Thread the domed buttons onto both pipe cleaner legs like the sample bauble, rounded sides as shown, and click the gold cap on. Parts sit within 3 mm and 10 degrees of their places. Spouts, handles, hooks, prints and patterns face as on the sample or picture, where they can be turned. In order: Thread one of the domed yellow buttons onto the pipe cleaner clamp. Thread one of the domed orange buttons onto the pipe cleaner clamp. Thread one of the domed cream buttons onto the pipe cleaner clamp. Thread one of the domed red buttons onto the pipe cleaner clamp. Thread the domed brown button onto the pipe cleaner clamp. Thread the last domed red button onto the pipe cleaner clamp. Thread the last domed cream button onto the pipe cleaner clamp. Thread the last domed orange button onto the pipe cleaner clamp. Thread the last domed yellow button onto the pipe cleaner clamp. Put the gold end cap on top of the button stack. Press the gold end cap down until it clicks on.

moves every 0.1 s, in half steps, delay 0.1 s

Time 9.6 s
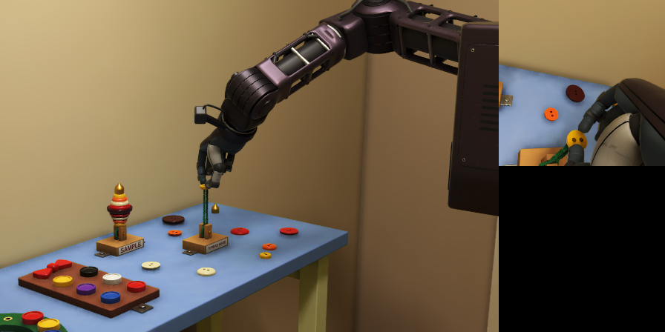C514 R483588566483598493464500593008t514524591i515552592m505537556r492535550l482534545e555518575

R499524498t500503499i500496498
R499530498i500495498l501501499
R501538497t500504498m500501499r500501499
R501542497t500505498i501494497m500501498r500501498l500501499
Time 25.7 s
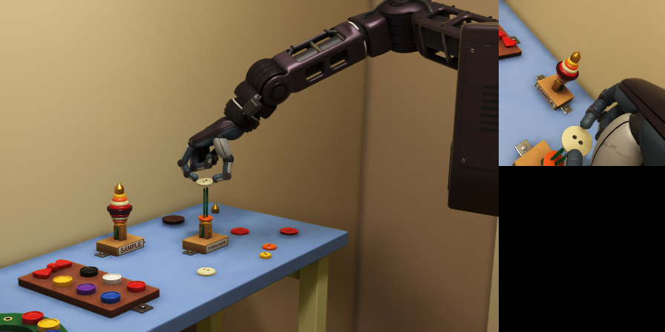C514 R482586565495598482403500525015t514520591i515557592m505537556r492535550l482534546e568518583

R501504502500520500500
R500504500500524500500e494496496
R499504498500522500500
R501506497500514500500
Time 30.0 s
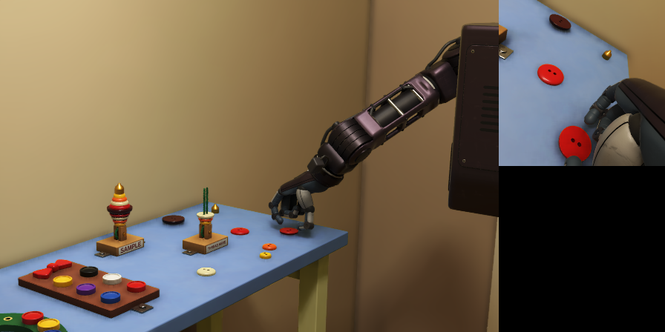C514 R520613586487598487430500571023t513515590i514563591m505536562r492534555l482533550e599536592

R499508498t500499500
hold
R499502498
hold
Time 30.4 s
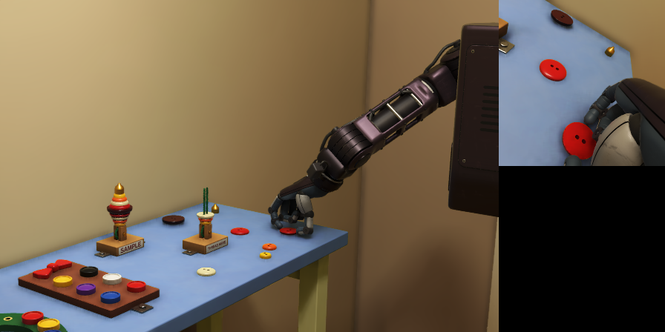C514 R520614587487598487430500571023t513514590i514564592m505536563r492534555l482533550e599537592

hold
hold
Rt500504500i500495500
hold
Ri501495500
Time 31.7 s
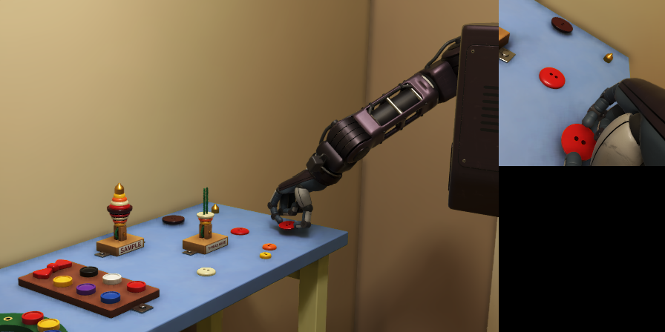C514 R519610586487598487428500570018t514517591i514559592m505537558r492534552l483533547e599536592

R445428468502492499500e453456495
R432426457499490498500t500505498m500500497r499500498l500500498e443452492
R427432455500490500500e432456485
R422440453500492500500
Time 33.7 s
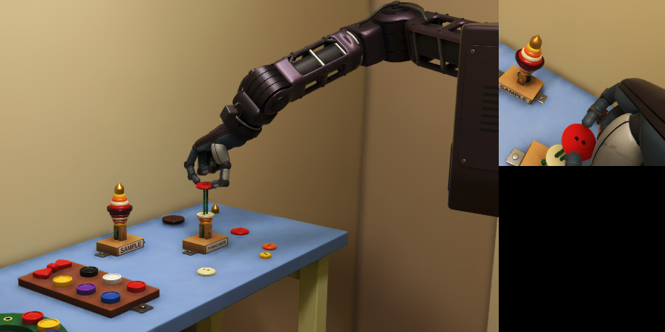C514 R483588565488598486425500566018t514518591i514559592m505538553r492534548l482534544e564522582

R499526498
R500536500
R500544500
R500548500
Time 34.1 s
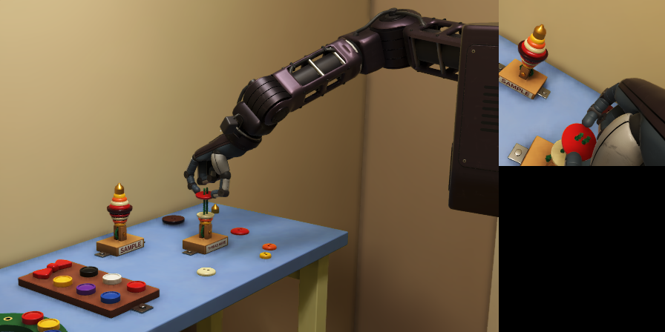C514 R483593565488598486425500566018t514518591i514559592m505538553r492534548l482534544e564525582

R500542500e492518497
R500532500e492514497
R499518498
hold
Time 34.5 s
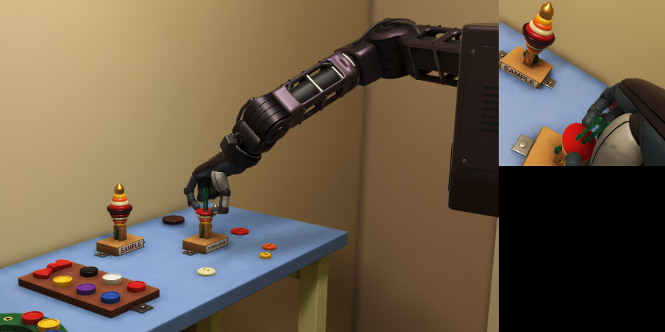C514 R483599565488598486425500566019t514518591i514559592m505538553r492534548l482534544e562529581

hold
R500508500t500504499i500495499r500501500l500501499
R500504500t500501500i500498500l500501500
R500498500500504500500t500499500i500501500r500499500l500500501
R500488500500508500500t500496500i500503500r500499500l500499500
R499466498502514499500t498494500i500506500l500499500
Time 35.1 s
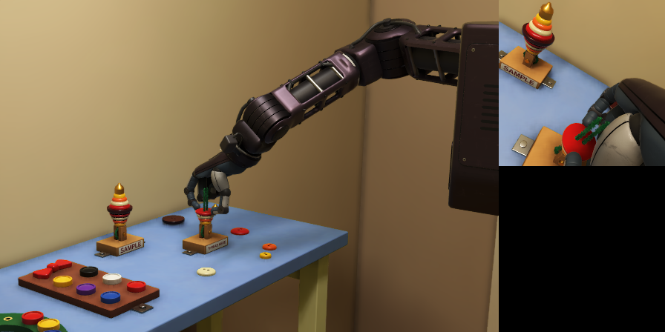C514 R483599565487598486427500568020t514517591i514560592m505538553r492534548l482534544e562529581

R501448502502518499500t499491501i499510501m500499504r500500503l501499502
R504450528500520500500t499494501m500500505r500499503l501498503
R506466560500518500500m500500505r500501504l501499504e521480509
R499492582500518500500m500500505r500500504l500500503e514496508
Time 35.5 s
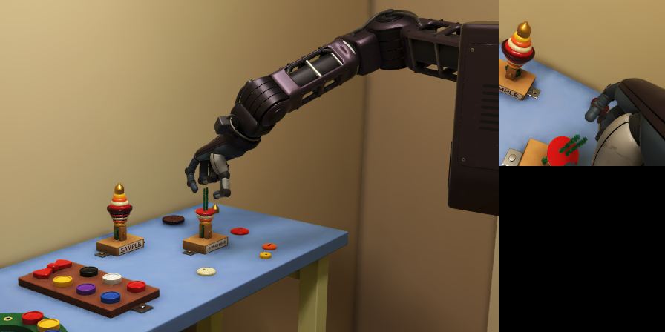C514 R483591568486598488434500576032t513509592i513569592m505537556r492534550l482533545e563525582

R489516583500520500500m500500504l500500502e501514502
R473534579500520500500m500500503r500499502e479526491
R459544572502518499500m500500502r500500502l500500501
R448548561502520499500
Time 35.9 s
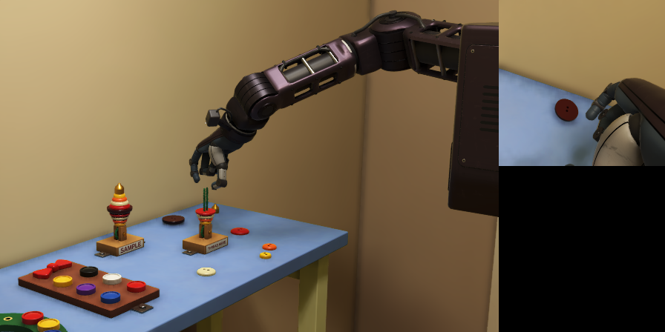C514 R480593585485598489446501584033t513508592i513570593m505537561r492534554l482532548e563527582

R444552549501520502500l500500501
R447550535501520502500
R456546525503518501500
R473534515503516501500
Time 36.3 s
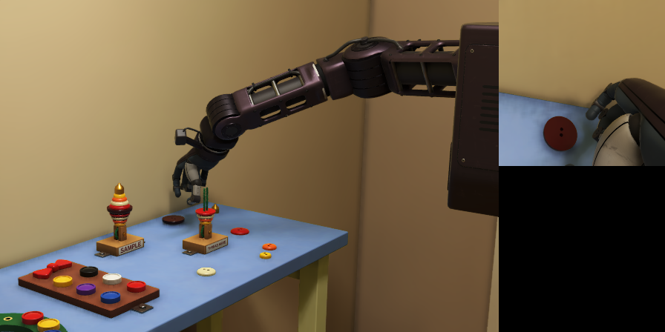C514 R469604597484598491458501591033t513508592i513570593m505537562r492534555l482532550e551538573

R486524508503512501500
R494512502
hold
hold
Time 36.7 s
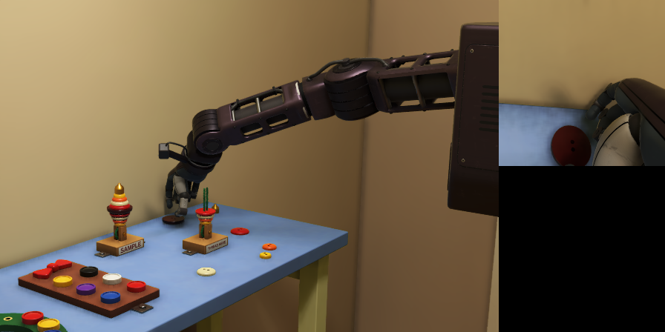C514 R466610600483598494466500594033t513508592i513570593m505537562r492534555l482532550e544545565

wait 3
R501498497
hold
hold
R501502497
R501508497
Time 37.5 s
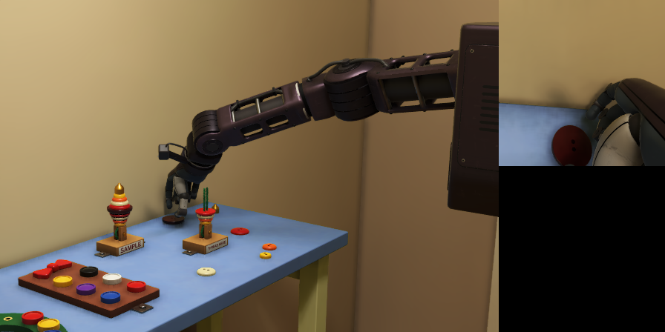C514 R465610600483598494466500594033t513508592i513570593m505537562r492534555l482532550e544545566

R501512497
R501512497
R501508497
R501506497
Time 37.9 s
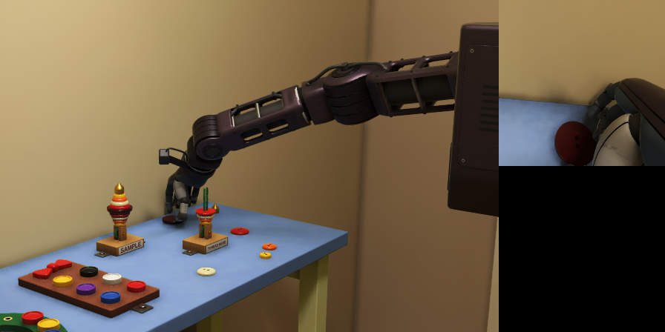C514 R466612600483598494466500594033t513508592i513570593m505537562r492534555l482532550e544547565

R501504497
R501504497
hold
R499498498
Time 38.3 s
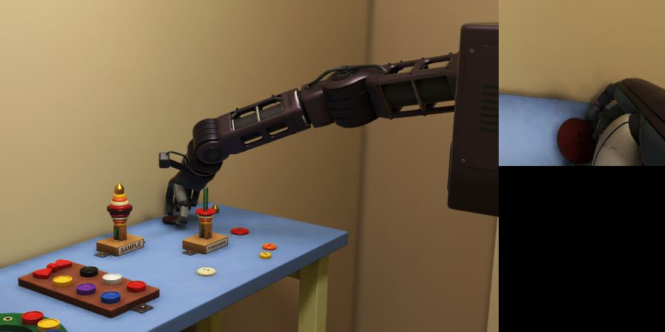C514 R466614600483598494466500594033t513508592i513570593m505537562r492534555l482532550e544548564

hold
hold
Rt500504499i500495499
Rt501505499
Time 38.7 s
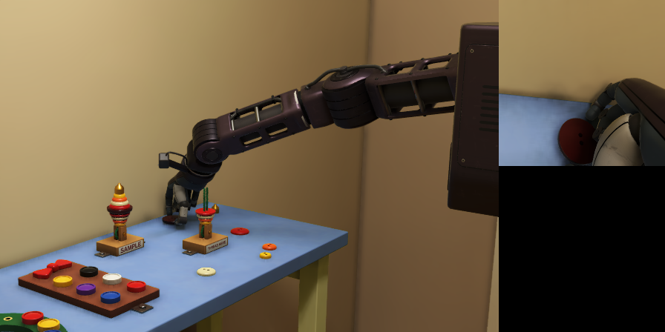C514 R466614600483598494466500594033t513508592i513570592m505537562r492534555l482532550e544548564

hold
Rt501506500i501495500
Ri501495500
Rt499500500i500499500
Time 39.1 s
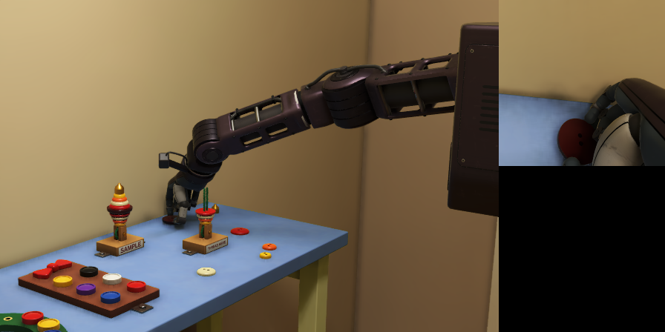C514 R466613600483598494466500594024t514514591i514564592m505537562r492534555l482532550e544548564

Rt500502499i500497499m500500499r500500499
Rt500503498i500496498m500500497r500500498l501501498
Rt501504499i501495499r500500497
R501496497500494500500t500504499m500500497l501500498
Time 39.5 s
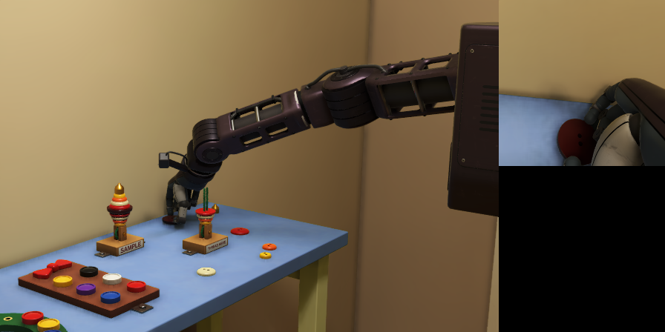C514 R466613600483598494466500594024t514514590i513564591m505537560r492534554l482533548e544548564

R501490497500486500500t500505499i501494499m500500497r500500498l500500498
R503482492500474500500r500500498l500500498
R506474487500466500500t500503500i500496499m500500497r500500498
R508466482500464500500i500497499r500501498l500501499e531468537
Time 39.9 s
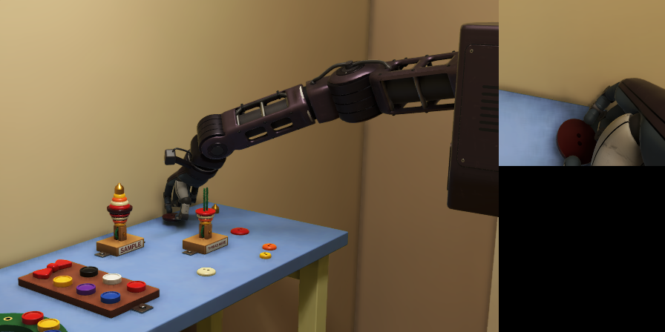C514 R466611599484598492454500589024t514514591i514564592m505537557r492534551l482533546e546546567

R510462477500462500500m500500499e535462536
R513462473500462500500m500500501e534466534
R515462471500462500500e533472530
R516462470500462500500e530474527
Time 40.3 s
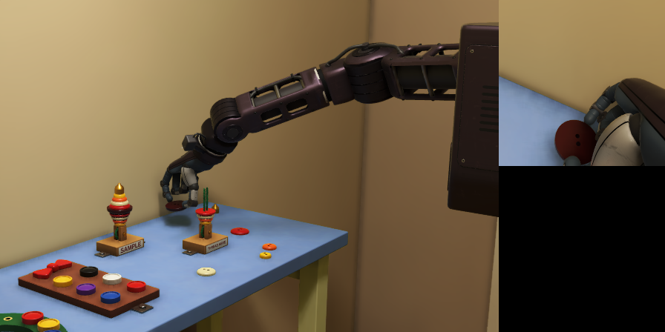C514 R468604594487598488431500573024t513514591i513563592m505537556r492535550l482534545e553539575

R516464468498462501500i500497499
R514464469498462501500t500502499i500497499
R515466471500464500500t500502500i500496501m500500506r500499506l500499505
R509478479500478500500t500504500i500496501
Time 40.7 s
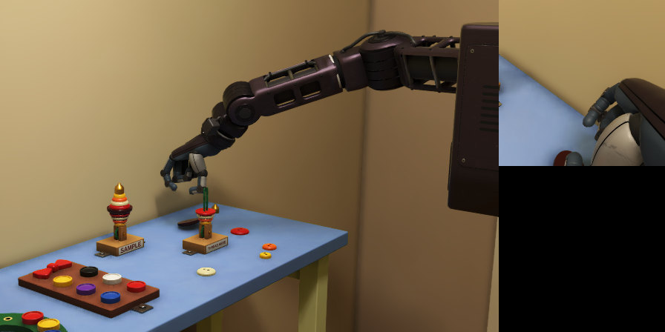C514 R471596588490598484414499551018t514518590i514559590m505537557r492535550l482534545e560534580

Rt501504500i501496501
R500500496499498498500i501495500
Rt501503500i501495500
R501498497500500500500t500503500i500495500
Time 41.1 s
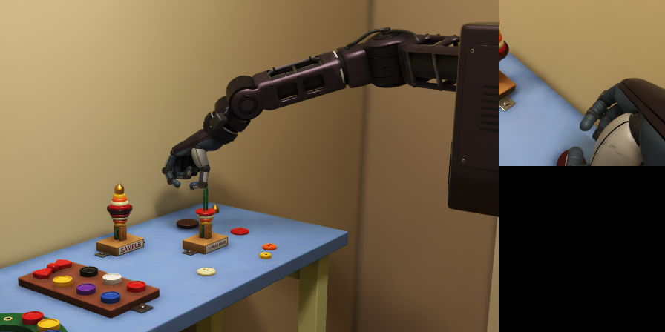C514 R472594586492598484410500545011t514522590i515554592m505537562r492534556l482533550e562533581

Rt499498500i500495500
Ri500495500
Rt500497500i501495500
Ri501495500
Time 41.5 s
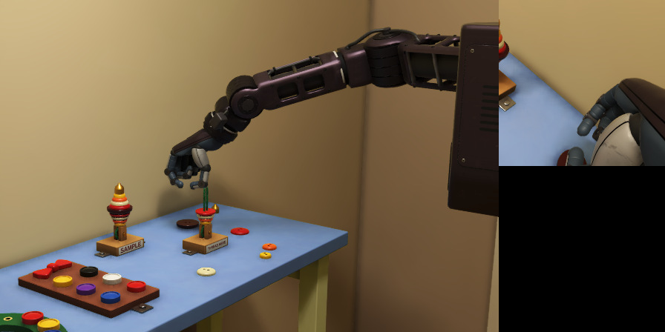C514 R472594586492598484411500545008t514521590i516547592m505537562r492534556l482533550e562533581

hold
Rt500503499i500498498r500500499l500500499
Rt500505500i500498499r499500500l501500500
hold
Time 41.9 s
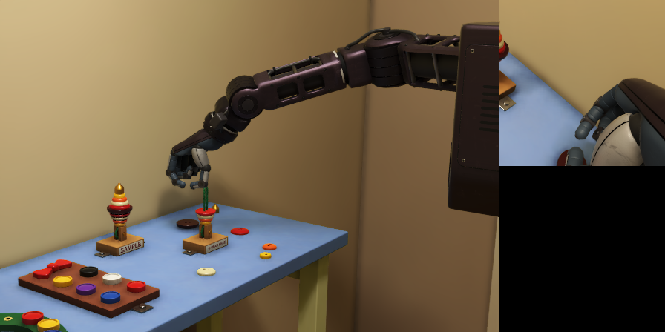C514 R472594586492598484411500545005t514523590i516543591m505537562r492534555l482533550e562533581

Rt500504501i500499501
Rt500505500
Rt500499500i499509500
R501500502500506500500t499486501i497523500
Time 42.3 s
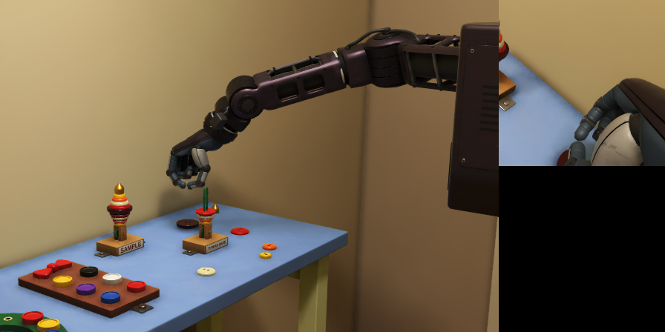C514 R472594586492598484411500545000t514528591i516543592m505537562r491534556l482533550e562533581

R502502506500514500500t499482502i497523501
R502514510500524500500i498518500
R503528514500530500500t499492500
R503544518500534500500
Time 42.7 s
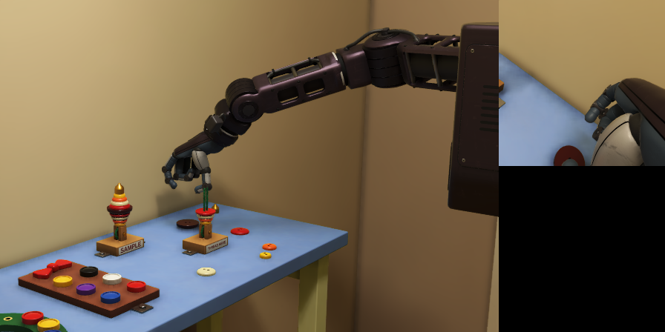C514 R472598589489598485419500558031t513510592i513570592m505537562r491534556l482533550e561534581

R503550518502534499500i500501500
R503546514502534499500
R502536510501532502500
R501526508501528502500
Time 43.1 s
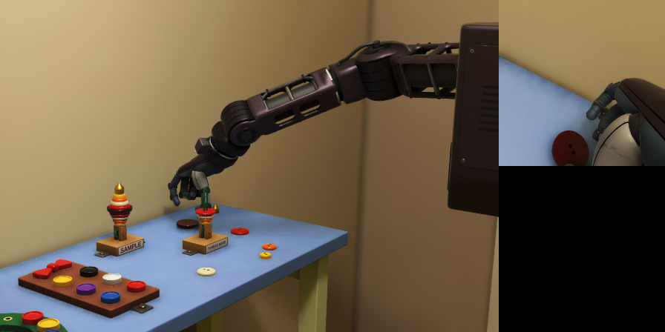C514 R473606592487598488433500574033t513508592i513571592m505537562r491534556l482533550e558538579

R501516504500522500500
R502506499502512499500
Re492494497
R501498497500500500500
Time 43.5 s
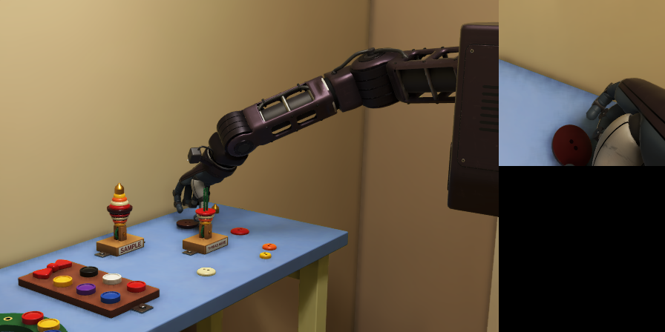C514 R473610593485598490443500582033t513508592i513571592m505537562r491534556l482533550e556541577

hold
hold
R500504500
R500508500
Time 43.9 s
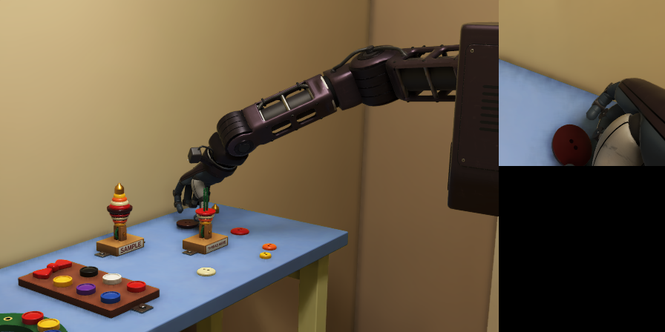C514 R473610594485598490443500582033t513508592i513571592m505537562r491534556l482533550e556540577

R499512498
R499512496
R501510497
R502508499
